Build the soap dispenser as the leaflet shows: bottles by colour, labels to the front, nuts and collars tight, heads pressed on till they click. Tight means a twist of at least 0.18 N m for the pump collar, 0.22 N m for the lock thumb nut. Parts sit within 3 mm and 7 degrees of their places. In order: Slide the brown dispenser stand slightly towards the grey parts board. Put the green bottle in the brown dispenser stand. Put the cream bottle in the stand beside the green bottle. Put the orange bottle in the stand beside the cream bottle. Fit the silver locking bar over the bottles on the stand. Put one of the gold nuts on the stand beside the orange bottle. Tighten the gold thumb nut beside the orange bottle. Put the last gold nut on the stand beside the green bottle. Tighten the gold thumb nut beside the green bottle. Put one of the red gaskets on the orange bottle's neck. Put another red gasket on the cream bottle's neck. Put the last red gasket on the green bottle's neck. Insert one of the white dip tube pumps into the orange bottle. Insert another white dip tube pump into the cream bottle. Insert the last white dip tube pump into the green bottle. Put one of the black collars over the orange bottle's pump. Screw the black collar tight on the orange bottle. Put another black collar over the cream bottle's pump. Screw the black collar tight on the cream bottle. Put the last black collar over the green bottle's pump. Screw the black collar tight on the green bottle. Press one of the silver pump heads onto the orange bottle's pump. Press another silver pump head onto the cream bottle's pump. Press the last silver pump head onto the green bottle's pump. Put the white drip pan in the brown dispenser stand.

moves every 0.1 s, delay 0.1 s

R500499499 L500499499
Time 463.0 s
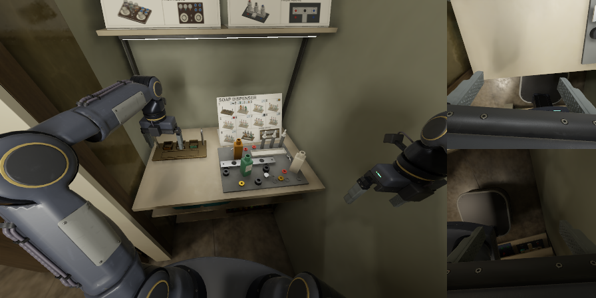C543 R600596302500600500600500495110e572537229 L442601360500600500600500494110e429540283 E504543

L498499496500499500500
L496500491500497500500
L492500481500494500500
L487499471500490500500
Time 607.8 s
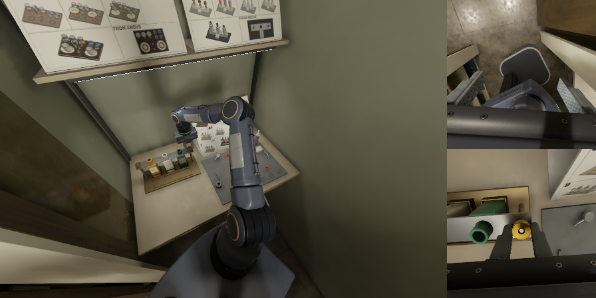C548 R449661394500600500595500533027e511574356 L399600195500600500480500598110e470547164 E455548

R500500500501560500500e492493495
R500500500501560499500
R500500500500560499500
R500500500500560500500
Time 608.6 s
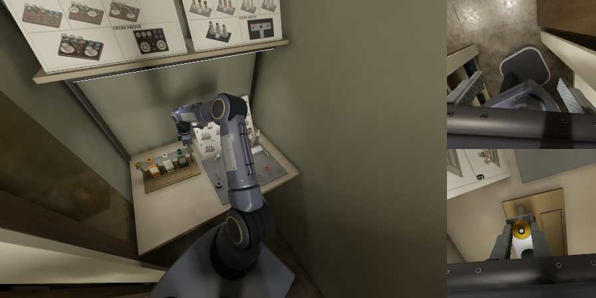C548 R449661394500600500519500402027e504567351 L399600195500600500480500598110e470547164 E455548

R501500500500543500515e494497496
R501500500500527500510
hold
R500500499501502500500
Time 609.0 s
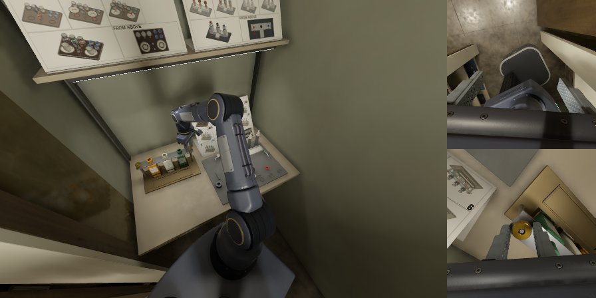C548 R449661394500600500468500405037e501565348 L399600195500600500480500598110e470547164 E455548

hold
hold
hold
R501499499500483500500
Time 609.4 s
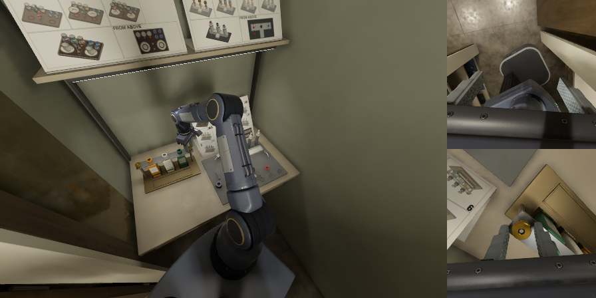C548 R449661394500600501468501405037e500565348 L399600195500600500480500598110e470547164 E455548

R501499499500465500500
R501499499499451500500
R501499499499445500500e511508508
R501499500500440500500
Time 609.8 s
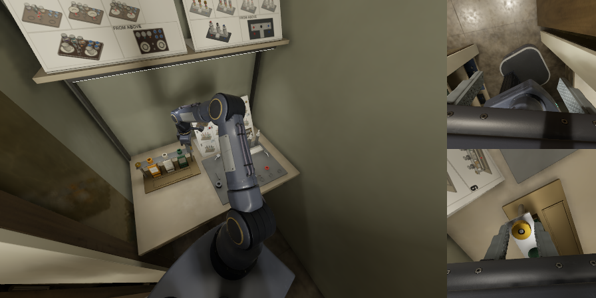C548 R449661394500600500518500402037e502566349 L399600195500600500480500598110e470547164 E455548

R501499499500439501500
R500499499500439501500
R501499499500440500500e511509508
R501499499500439500500
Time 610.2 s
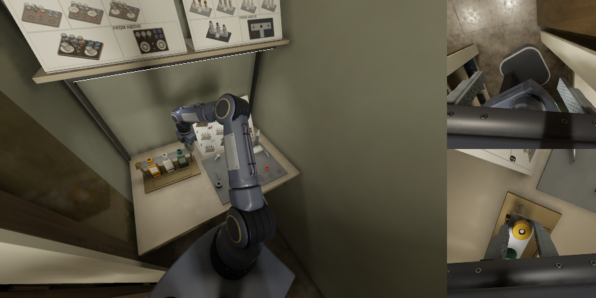C548 R449661394500600500586500449037e506569352 L399600195500600500480500598110e470547164 E455548

R501500499500439500500
R500500499500440500500
R500499499500440500500
R501499500500440500500e509511507
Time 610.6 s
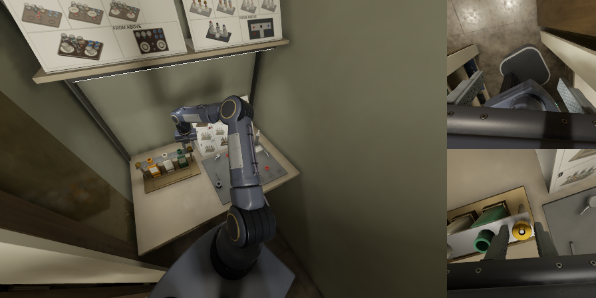C548 R449661394500600500595500532037e510572355 L399600195500600500480500598110e470547164 E455548

R501499499499440500500
R501500499499440500500
R500499499500440501500
R501499499500440501500e508510506
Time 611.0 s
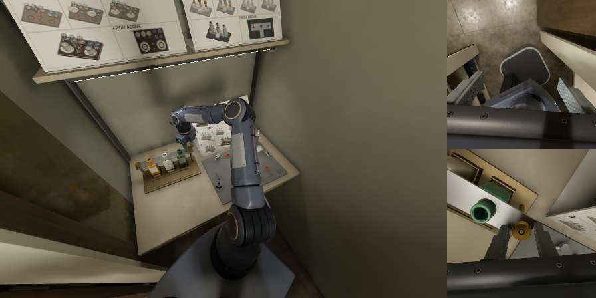C548 R449661394500600500538500592037e513576358 L399600195500600500480500598110e470547164 E455548

R501499499500439500500
R501499499500439500500
R500499499500440500500
R501499499500439500500e506511505
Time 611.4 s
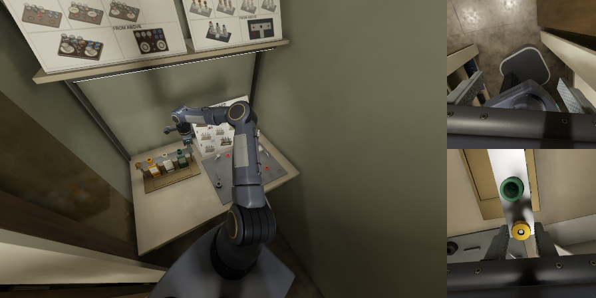C548 R449661394500600500455500590037e516580360 L399600195500600500480500598110e470547164 E455548

R501500500500439501500
R501500499500439501500
R500499499500441501500
R500499499500447500500e504509503
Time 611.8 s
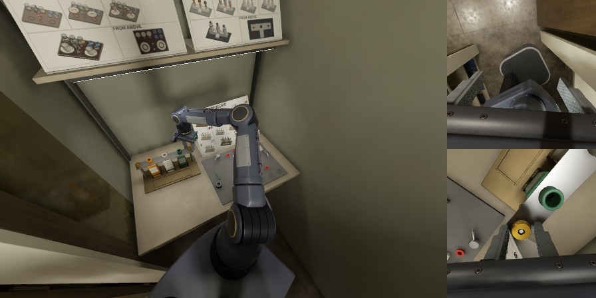C548 R449661394500600500403500525037e518584361 L399600195500600500480500598110e470547164 E455548

R501499499500455500463
R501499499500474500500
hold
R500499499
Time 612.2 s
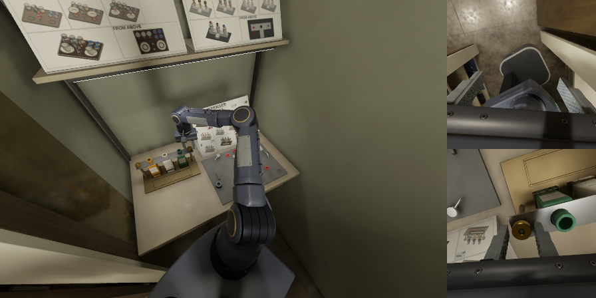C548 R449661394501600500404501473037e519587362 L399600195500600500480500598110e470547164 E455548

hold
hold
hold
hold
R500499499500516500500
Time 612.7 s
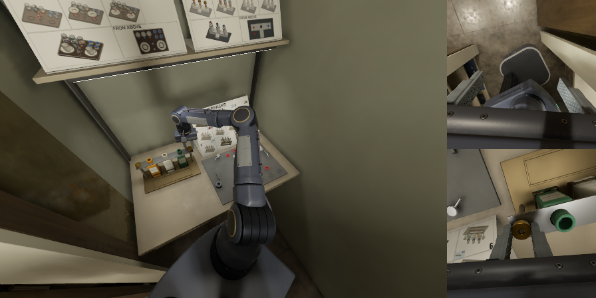C548 R449661394501600500404501473027e519587362 L399600195500600500480500598110e470547164 E455548

R500499499500534500500
R500499499501549500500e498494498
R500499499501556500500
R500499499500560500500
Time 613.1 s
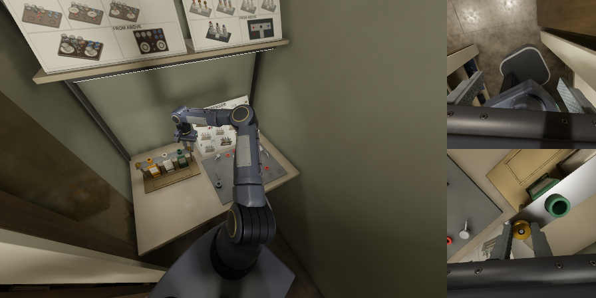C548 R449661394500600500403500524027e518585362 L399600195500600500480500598110e470547164 E455548

R500499499500560500500
R500499499500561500500e495492496
R500499499500560500500
R500499499500561500500
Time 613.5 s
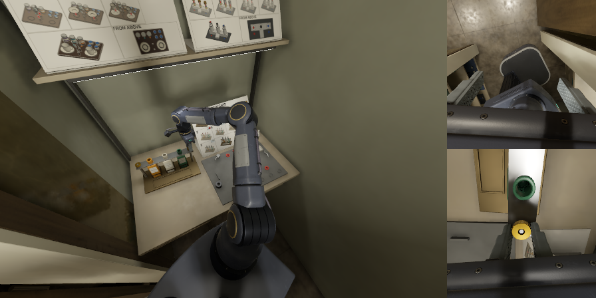C548 R449661394500600500463500593027e516580360 L399600195500600500480500598110e470547164 E455548

R500500499500561499500e494492496
R500500499500560499500
R500500499500561500500
R500500499500561500500
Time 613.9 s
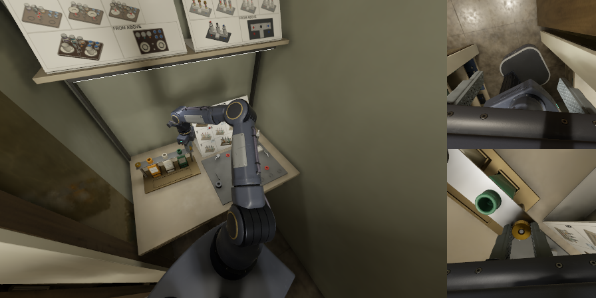C548 R449661394500600500546500589027e513576358 L399600195500600500480500598110e470547164 E455548

R500500500500561500500e493492495
R500500500500561500500
R500500500500561500500e493493495
R500500500500561500500
